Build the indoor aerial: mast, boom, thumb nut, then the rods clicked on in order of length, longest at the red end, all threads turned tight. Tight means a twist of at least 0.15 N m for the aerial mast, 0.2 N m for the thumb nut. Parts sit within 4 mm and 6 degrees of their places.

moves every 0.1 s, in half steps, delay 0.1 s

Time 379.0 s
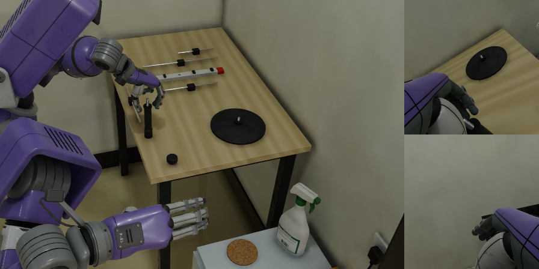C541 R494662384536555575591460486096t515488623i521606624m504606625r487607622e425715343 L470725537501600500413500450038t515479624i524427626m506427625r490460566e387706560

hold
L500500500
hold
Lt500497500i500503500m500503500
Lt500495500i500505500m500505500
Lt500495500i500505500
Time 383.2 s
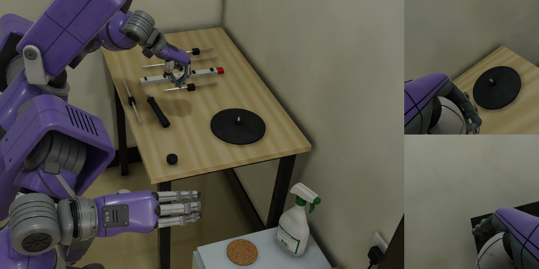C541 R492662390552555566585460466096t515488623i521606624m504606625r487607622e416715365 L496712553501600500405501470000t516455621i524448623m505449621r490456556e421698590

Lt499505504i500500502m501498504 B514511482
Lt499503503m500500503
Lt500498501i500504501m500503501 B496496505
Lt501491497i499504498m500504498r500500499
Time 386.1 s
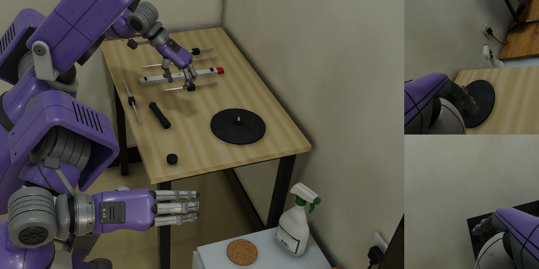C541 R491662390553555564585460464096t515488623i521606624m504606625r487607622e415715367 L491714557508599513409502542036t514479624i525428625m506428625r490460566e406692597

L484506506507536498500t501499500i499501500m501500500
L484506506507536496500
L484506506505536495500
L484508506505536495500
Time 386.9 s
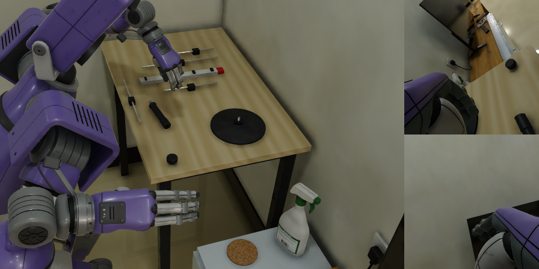C541 R491662390553555564585460464096t515488623i521606624m504606625r487607622e415715367 L485717559521597513442502581035t514478624i524429625m507428625r490460566e396688598

L484510508504538493500
L486510507503536495500
L486512507503536495500
L486512507504536493500
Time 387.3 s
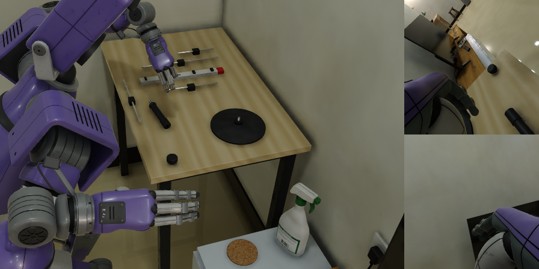C541 R491662390553555564585460464096t515488623i521606624m504606625r487607622e415715367 L482719561529595509466501594035t514478624i524429625m507428625r490460566e393687598

L486510507502536492500e498498500
L488512507502536492500e500500500
L488512507502536492500
L488514505501538494500
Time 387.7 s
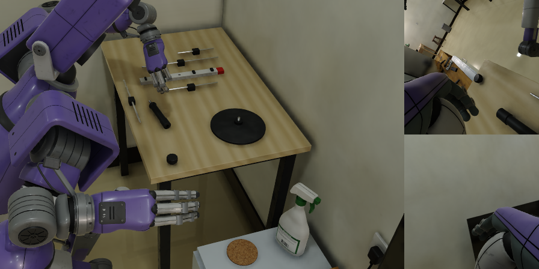C541 R491662390553555564585460464096t515488623i521606624m504606625r487607622e415715367 L479721562537593502493501600035t514478624i524429625m507428625r490460566e393687598

L490514506499538494500
L490514508500536492500
L490514508500536492500
L490516506499536494500
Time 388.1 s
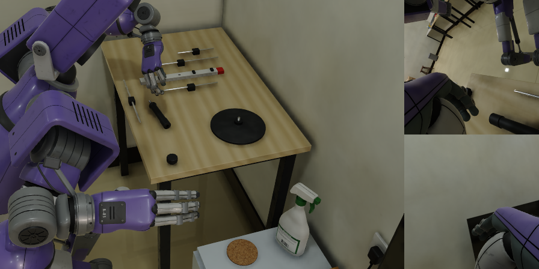C541 R491662390553555564585460464096t515488623i521606624m504606625r487607622e415715367 L477724563541590489524501597035t514478624i524429625m507428625r490460566e395691597

L492516506498536493500
L494516507498536493500
L495516505498536493500
L495516505497536495500
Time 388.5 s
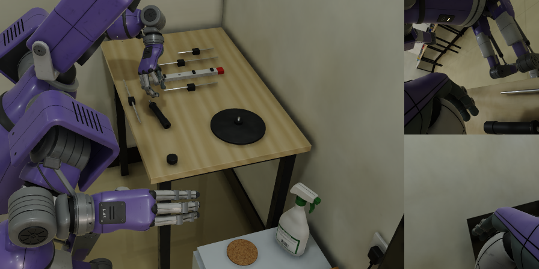C541 R491662390553555564585460464096t515488623i521606624m504606625r487607622e415715367 L476727564542588477547501588035t514478624i524429625m507428625r490460566e399695596

L497518505497536495500
L497518505498534493500
L497518503495536495500
L499516504495536495500e532510495
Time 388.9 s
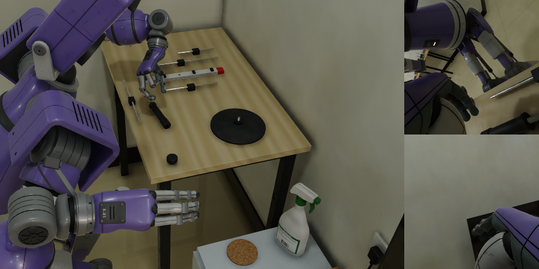C541 R491662390553555564585460464096t515488623i521606624m504606625r487607622e415715367 L474732564537585462572500570035t514478624i524429625m507428625r490460566e406701594

L501516502495536495500e531496499
L501518502495536495500e531488501
L501514502497528497500e525490500
hold
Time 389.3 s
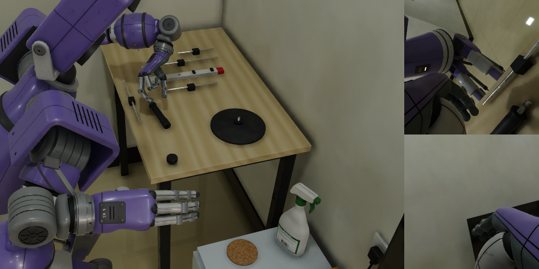C541 R491662390553555564585460464096t515488623i521606624m504606625r487607622e415715367 L474735565529582450587500550035t514478624i524429625m507428625r490460566e413700594

hold
L500500500500500500500
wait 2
L503518495
L505538489500502500500
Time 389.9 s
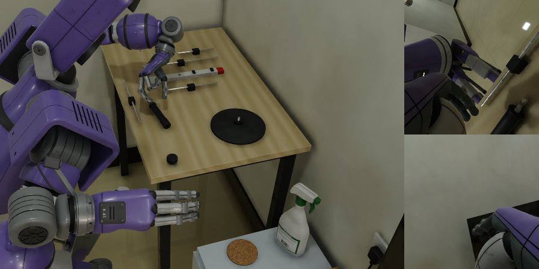C541 R491662390553555564585460464096t515488623i521606624m504606625r487607622e415715367 L474735565528582450587500548035t514478624i524429625m507428625r490460566e413700594

L505548487
L507546487
L507542489
L504534491
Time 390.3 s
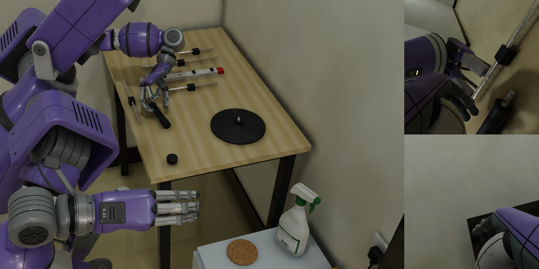C541 R491662390553555564585460464096t515488623i521606624m504606625r487607622e415715367 L476744562527582449588500548035t514478624i524429625m507428625r490460566e414704592

L503520495
hold
hold
L500502502502502500500
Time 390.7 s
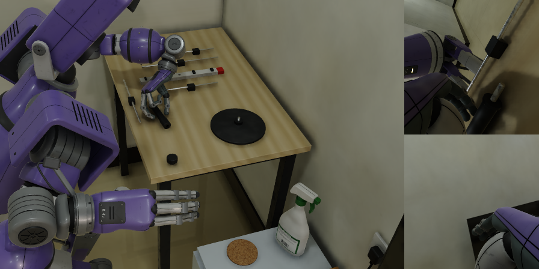C541 R491662390553555564585460464096t515488623i521606624m504606625r487607622e415715367 L476749561527582449588500548035t514478624i524429625m507428625r490460566e415706591

L501500502502506500500
L501500502
hold
L500500502
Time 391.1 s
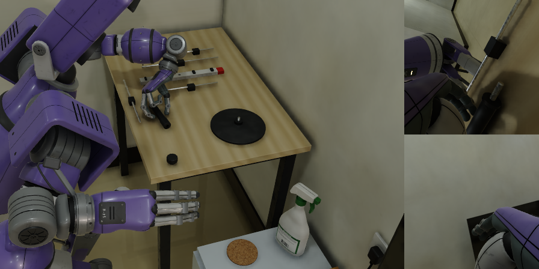C541 R491662390553555564585460464096t515488623i521606624m504606625r487607622e415715367 L476749561526582449589500545035t514478624i523428625m507428625r490460566e416706591

hold
Lt501498500i501503500m500503500
Lt501496500i500505500m500505500
hold
Lt500496500i500505500m500505500
Lt500497500i500505500m500505500
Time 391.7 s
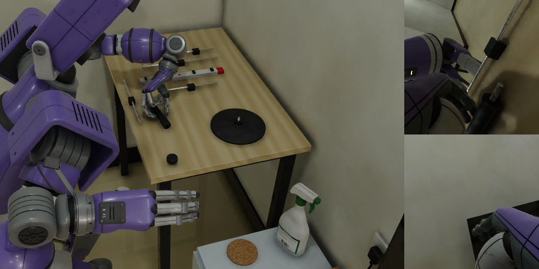C541 R491662390553555564585460464096t515488623i521606624m504606625r487607622e415715367 L476748561526582449589500545027t515475624i523433625m507433625r490460566e416706591

Lt500497500i500505500m500505500
Lt500497500i500506500m500505500
Lt500496500i500506500m500505500
Lt500501500i500506500m500505500
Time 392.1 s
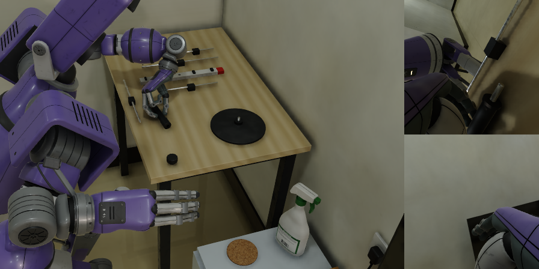C541 R491662390553555564585460464096t515488623i521606624m504606625r487607622e415715367 L476748561526582449589500545020t515472624i524437626m507438625r490460566e416706591

Lt500495499i500503499m499502499
Lt501485496i499506497m499505497r500500498
Lt502475492i498509496m499508495r500500497
L500498500t502479493
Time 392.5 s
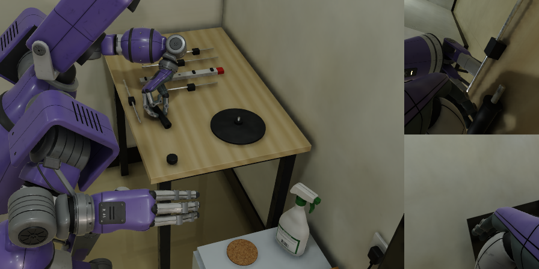C541 R491662390553555564585460464096t515488623i521606624m504606625r487607622e415715367 L476748561526582449589500545017t515472624i524439626m506440625r490460565e416706591

L500480500t501484495i499508497m500506497r500500497
L500460500502500500500r500500497e502480509
L503458497515500508500e511466513
L503466495526500512500t501484495i498509497m500508497r500500497e522460512
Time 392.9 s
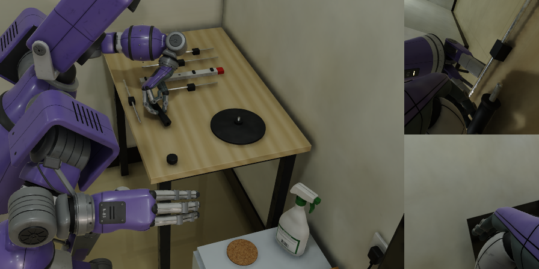C541 R491662390553555564585460464096t515488623i521606624m504606625r487607622e415715367 L476744561525583450589500545016t515470624i524439625m506440625r490460561e416704592

L504470493533498516500t502481494i498510497m499509496e527458509
L504472493533498518500t502479493i498511496m499510496r500499497e534458504
L507472489533500518500t502478492i498512496m499510495e543458500
L509474488533500518500e546458497
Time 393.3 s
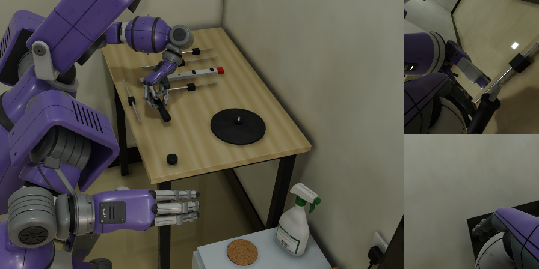C541 R491662390553555564585460464096t515488623i521606624m504606625r487607622e415715367 L477737561514595473589500546016t515470624i524439625m506440625r490459558e424693594

L510476486533500518500r500499499e549458493
L508478483533498516500e550458490
L511478482531498516500e551456486
L513480481531500518500m500510496r500499499e559452479
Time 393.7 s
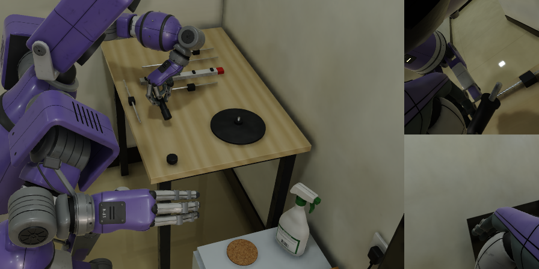C541 R491662390553555564585460464096t515488623i521606624m504606625r487607622e415715367 L478733558502600498588500547015t515470624i523439625m506440625r490458557e435683592

L513484479533500518500e560456474
L513486479533498518500e561458468
L514488477531498518500e561456461
L516492475533500516500e563454454
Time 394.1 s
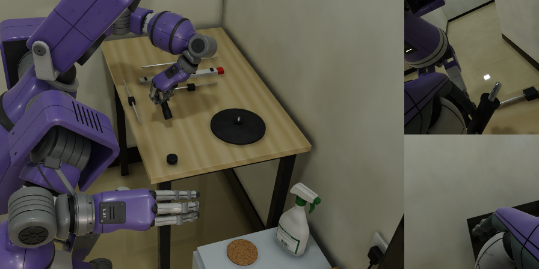C541 R492662390553555564585460464096t515488623i521606624m504606625r487607622e415715367 L480729555490598519588500547015t515470624i523439625m507440625r490457556e445676587

L516496475533500516500e565458446
L516500475533498518500e562466441
L516502475531498518500e562470433
L514506475531500516500e556476429
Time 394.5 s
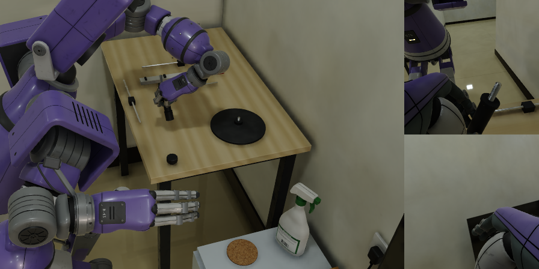C541 R492662390553555564585460464096t515488623i521606624m504606625r487607622e415715367 L483728550475586545588500548015t515470624i523439625m507440625r490457556e462666572

L514512477533500516500e555492425
L513520479533500518500e548516429
L512522484531500518500e541526434
L507524489529500515500t501486496i499509497m499507497e535516432
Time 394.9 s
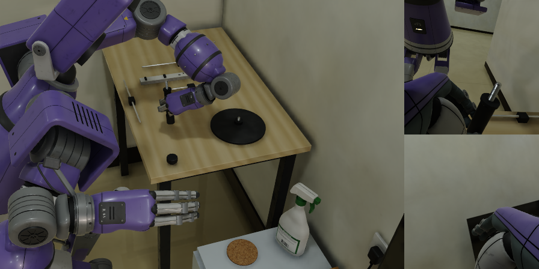C541 R492662390553555564585460464096t515488623i521606624m504606625r487607622e415715367 L486731546465569564588500548015t515470624i523439625m507440625r490457556e473667556

L504516493518500509500e522508454
L501506496507500504500e509502480
hold
hold
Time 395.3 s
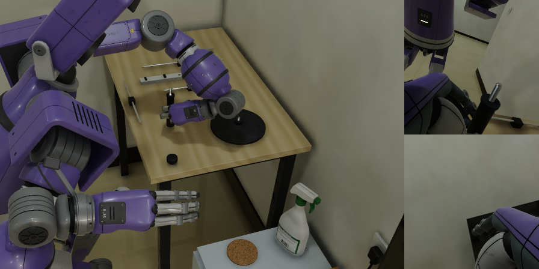C541 R491662390553555564585460464096t515488623i521606624m504606625r487607622e415715367 L486733545460558571587500549016t515470624i524439625m506440625r490457556e476668550

L500508502
L499516504499500498500t501485495
L498518501
L500516500
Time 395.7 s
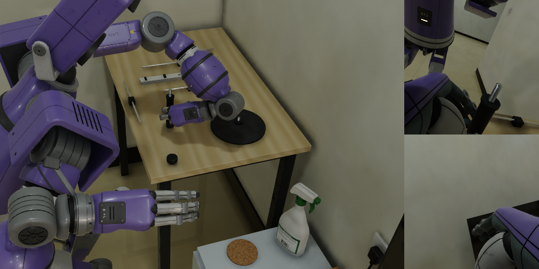C541 R491662390553555564585460464096t515488623i521606624m504606625r487607622e415715367 L486735546461559571587499549016t515470624i524439625m506440625r490457556e475670550

L500510500
hold
Lt501484495
Lt502481494i498510496m500508496
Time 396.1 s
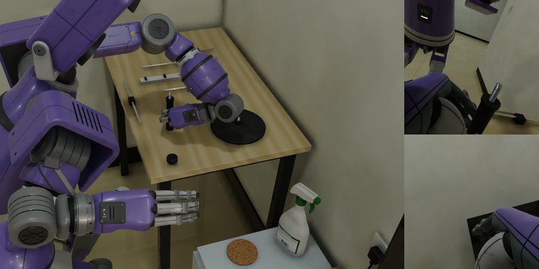C541 R491662390553555564585460464096t515488623i521606624m504606625r487607622e415715367 L486737546461559571587499549016t515470624i524439625m506440625r490457556e476671550

Lt501485495i498508497m500507497
Lt500495499i500503499m500502499
Lt500501500i500499500m500499500
Lt500501500i500498500m500498500
